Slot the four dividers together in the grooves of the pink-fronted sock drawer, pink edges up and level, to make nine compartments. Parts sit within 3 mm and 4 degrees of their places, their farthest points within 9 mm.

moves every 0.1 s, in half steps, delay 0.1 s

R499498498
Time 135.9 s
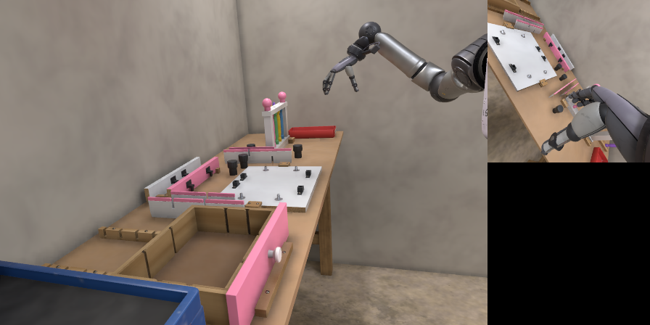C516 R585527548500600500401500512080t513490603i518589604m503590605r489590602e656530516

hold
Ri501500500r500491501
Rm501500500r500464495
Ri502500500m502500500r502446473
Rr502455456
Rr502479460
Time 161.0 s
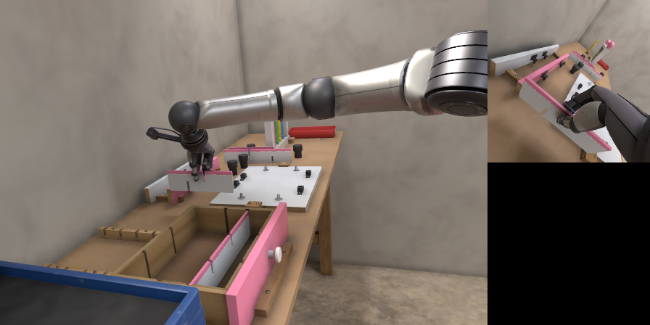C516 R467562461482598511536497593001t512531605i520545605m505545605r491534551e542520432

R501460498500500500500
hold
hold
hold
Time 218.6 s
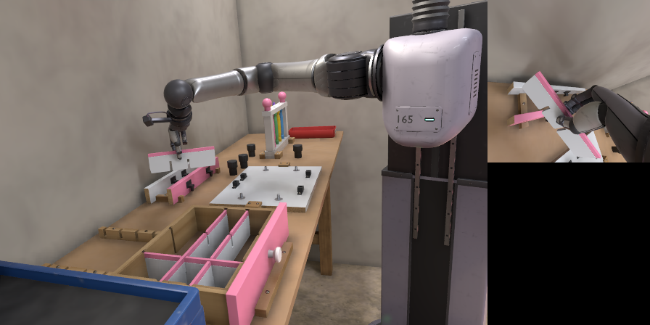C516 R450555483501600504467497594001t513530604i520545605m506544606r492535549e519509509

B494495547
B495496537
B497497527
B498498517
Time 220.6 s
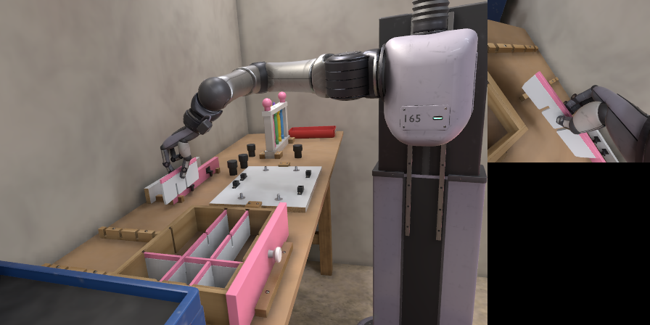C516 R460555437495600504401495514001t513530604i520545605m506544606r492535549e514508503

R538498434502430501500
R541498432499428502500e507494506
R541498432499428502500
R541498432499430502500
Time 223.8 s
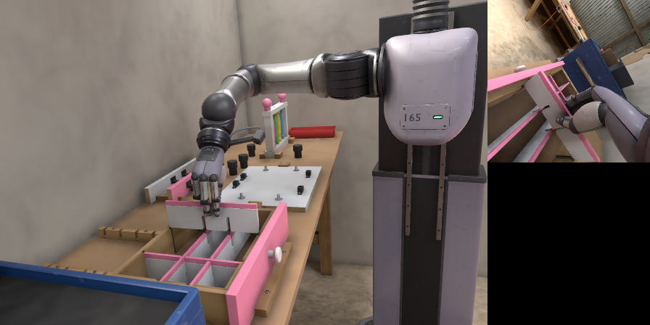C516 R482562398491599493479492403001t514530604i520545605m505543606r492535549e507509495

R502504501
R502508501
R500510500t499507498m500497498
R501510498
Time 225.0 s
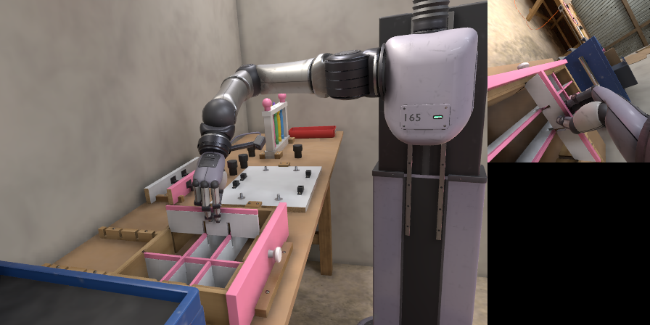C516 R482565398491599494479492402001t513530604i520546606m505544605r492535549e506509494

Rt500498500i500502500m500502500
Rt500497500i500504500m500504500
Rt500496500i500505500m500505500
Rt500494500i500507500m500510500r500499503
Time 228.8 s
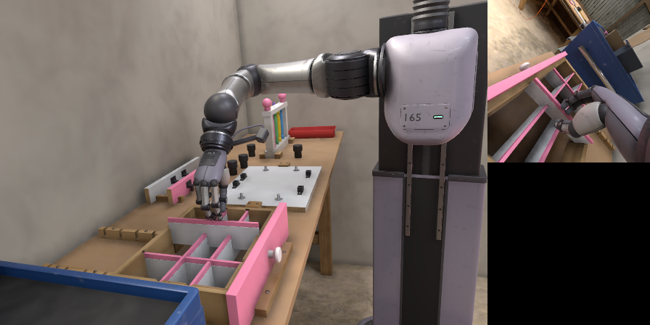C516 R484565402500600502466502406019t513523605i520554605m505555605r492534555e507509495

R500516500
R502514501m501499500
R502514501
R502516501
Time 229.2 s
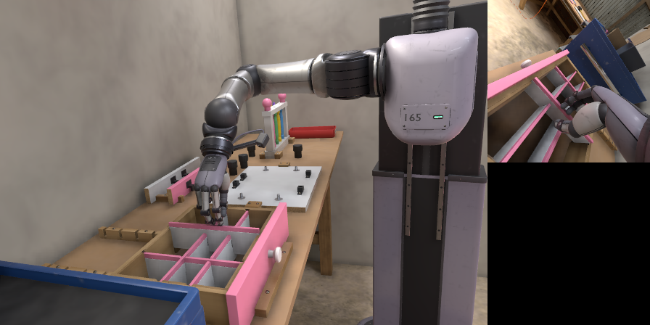C516 R484567402500600503466503406019t513523605i520555606m505556605r492534555e506510494

R501516498i500501500
R501516498
R500514500
R502514501
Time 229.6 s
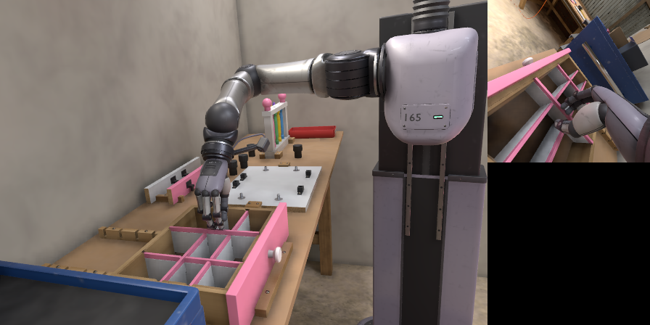C516 R483570402500600503466503406019t513523605i520555605m506555605r492534555e506510494

R502514501i499501500
R502514499
R500516500
R500518500m500501500
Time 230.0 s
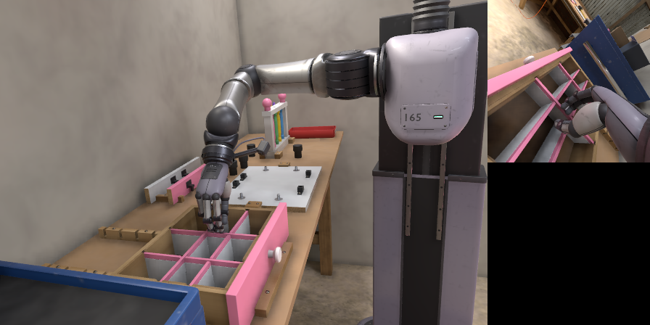C516 R484571402500600502466502406019t513523605i520555605m506554605r492534555e506510494

Ri500502501
Rm500502501
R499502498500500500500i501503502m500503501
R500500500502500499500i501504502
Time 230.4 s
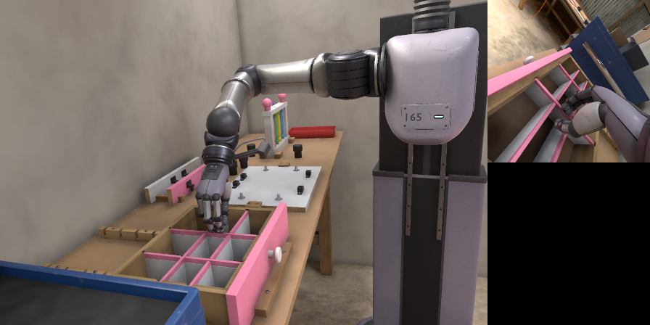C516 R484571401500600501466501406018t513523605i519554604m505553604r492534555e506510494

R500502500
Rm500502501
Rm500500501
Rm500499500
R502502501i500504501
R501494502
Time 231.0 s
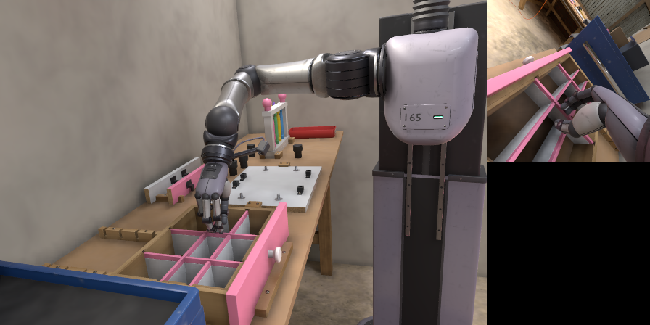C516 R483571402500600502466502406019t513523605i520555606m505556606r492534555e506510494

R501482502502500499500
R501460498i500501500
R502436499i500498499
R502412499i500497499
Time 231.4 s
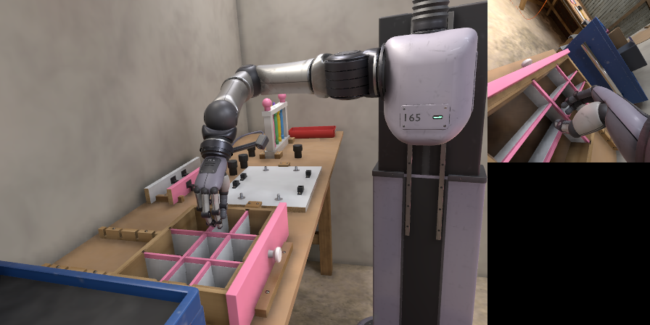C516 R483567402501600503466503406021t513523605i520558606m505555605r492534555e506510494

R502396499
R502398499
R502412499
R501436498
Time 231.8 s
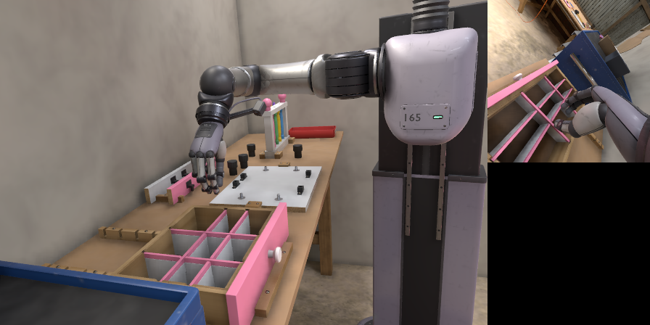C516 R484550402501600503466503406019t513523605i520555606m505555605r492534555e507510495

R501458498
R500476500
R501484498
R502492499
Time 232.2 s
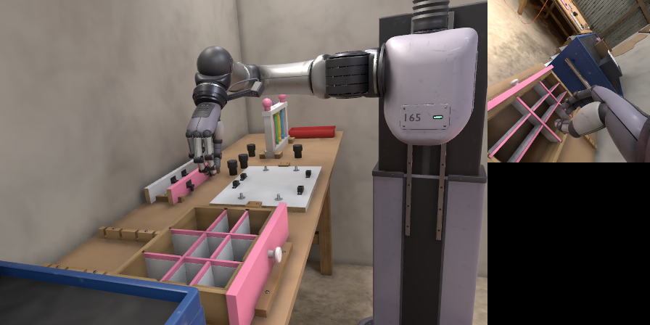C516 R483542402501600503466503406019t513523605i520555606m505555605r492534555e506510495

hold
hold
hold
hold
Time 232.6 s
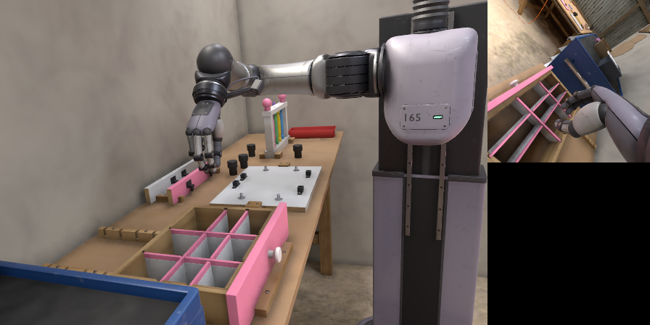C516 R484542402501600503466503406019t513523605i520555606m505555605r492534555e506510494

hold
hold
hold
hold
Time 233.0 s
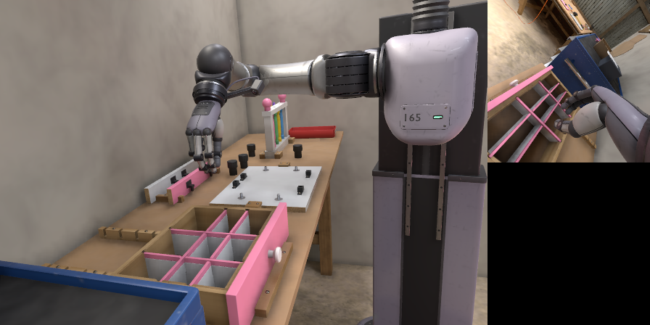C516 R484542402501600503466503406019t513523605i520555606m505555605r492534555e506510494

done
